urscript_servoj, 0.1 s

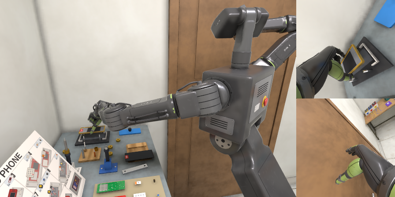R joints 34 144 30 141 -81 115 15, 217 -384 585, 82 -55 -15, -57 -80 -20, 96, tips 15 -12 123, 21 106 124, 4 106 125, -13 107 122, -28 104 102. L joints 71 35 -81 57 52 -38 -9, 707 313 72, 29 43 -86, -82 57 0, 44, tips 15 -7 125, 15 -87 125, 6 -45 63, -10 -43 56, -22 -42 51. Torso joints 433. Base. Camera -229 715 578, 69 -65 -32, -69 -73 -2
servoj([0.5933, 2.5160, 0.5271, 2.4578, -1.4138, 2.0059, 0.2627]) # right
rq_move(0) # right
set_thumb([0.015, -0.012, 0.123]) # right
set_index([0.021, 0.106, 0.124]) # right
set_middle([0.004, 0.106, 0.125]) # right
set_ring([-0.013, 0.107, 0.122]) # right
set_little([-0.028, 0.104, 0.102]) # right
servoj([1.2308, 0.6180, -1.4073, 0.9954, 0.9077, -0.6560, -0.1606]) # left
rq_move(138) # left
set_thumb([0.015, -0.007, 0.125]) # left
set_index([0.015, -0.087, 0.125]) # left
set_middle([0.006, -0.045, 0.063]) # left
set_ring([-0.010, -0.043, 0.056]) # left
set_little([-0.022, -0.042, 0.051]) # left
set_torso([0.433])
set_base([0.000, 0.000, 0.0000])

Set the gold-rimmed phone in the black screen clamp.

servoj([1.2309, 0.6180, -1.4070, 0.9961, 0.9067, -0.6573, -0.1595]) # left
rq_move(178) # left
set_thumb([0.015, -0.029, 0.123]) # left
set_index([0.016, -0.064, 0.123]) # left
set_ring([-0.010, -0.044, 0.055]) # left
set_little([-0.021, -0.041, 0.051]) # left
set_base([0.000, 0.000, -0.0001])
